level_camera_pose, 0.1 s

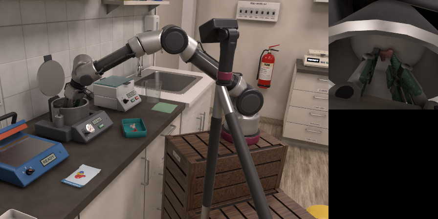R -413 511 1256, -37 91 19, -44 1 -90, 26. Camera 598, 2 36 93, 100 -5 0
R397628564463591519456501410026

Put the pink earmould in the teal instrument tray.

R397627564462591519455501411001
